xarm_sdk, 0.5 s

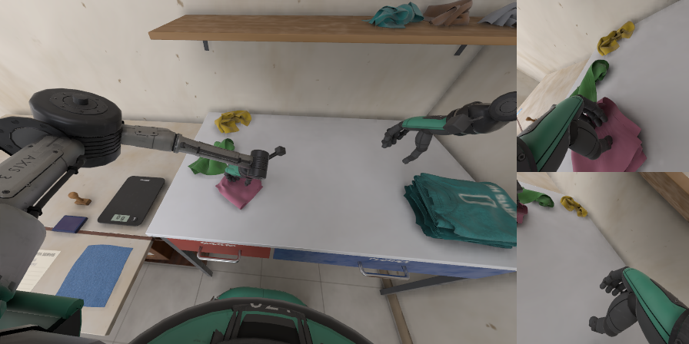R 521 -357 1005, 1 0 -100, 90 43 1, 55, tips 15 12 124, 21 81 125, 4 82 125, -13 82 121, -27 84 109. L 501 109 838, 4 3 -100, -71 -70 -5, 25, tips 14 -27 123, 21 -68 125, 4 -67 125, -13 -67 122, -28 -69 109. Base. Head 6 46. Camera 108 8 1354, 64 7 -76, 10 -99 -1
right.set_servo_cartesian([521.4, -356.8, 1005.3, 179.6, 0.1, 115.5])
right.set_gripper_position(483)
right.move_thumb(15.0, 11.9, 124.4)
right.move_index(21.2, 81.3, 125.1)
right.move_middle(3.7, 81.5, 125.3)
right.move_ring(-12.8, 82.4, 121.4)
right.move_little(-27.3, 84.2, 109.2)
left.set_servo_cartesian([500.6, 108.6, 838.3, -177.3, -0.3, -45.4])
left.set_gripper_position(224)
left.move_thumb(14.3, -27.5, 123.5)
left.move_index(20.8, -68.3, 125.4)
left.move_middle(4.1, -67.3, 124.7)
left.move_ring(-12.9, -67.3, 121.5)
left.move_little(-27.6, -69.3, 109.4)
base.move(0.0, 0.0, 0.0)
head.move(5.8, 45.8)

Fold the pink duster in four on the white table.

right.set_servo_cartesian([522.1, -356.7, 1005.1, 179.6, 0.1, 115.5])
right.set_gripper_position(486)
right.move_thumb(15.1, 11.7, 124.4)
right.move_index(21.2, 81.5, 125.1)
right.move_middle(3.7, 81.7, 125.3)
right.move_ring(-12.7, 82.8, 121.4)
left.set_servo_cartesian([506.0, 115.2, 835.9, -177.3, -0.2, -45.4])
left.set_gripper_position(515)
left.move_thumb(15.9, -8.7, 123.8)
left.move_index(21.2, -81.3, 124.8)
left.move_middle(4.2, -84.8, 124.9)
left.move_ring(-12.9, -77.1, 121.6)
left.move_little(-27.7, -79.0, 109.4)
base.move(-0.1, 0.0, 0.0)
